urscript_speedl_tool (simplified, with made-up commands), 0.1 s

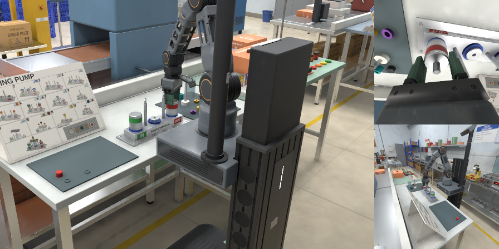R -42 624 1577, 0 100 0, -39 0 -92, 51. Base. Camera 730, 2 43 90, 100 -4 0

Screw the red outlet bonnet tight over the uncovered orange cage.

speedl(in_tool([0.004, -0.003, 0.000, 0.00, 0.01, 0.22]), a=5)
rq_move(132)
set_base([0.000, 0.000, 0.00])
